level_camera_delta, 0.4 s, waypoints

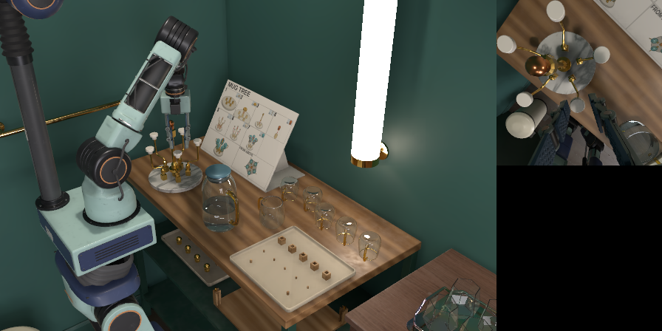R -253 897 1699, -1 100 2, 100 1 7, 38. Base. Camera 1894, -1 51 86, 100 2 0

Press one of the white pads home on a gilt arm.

R544502562498500499464
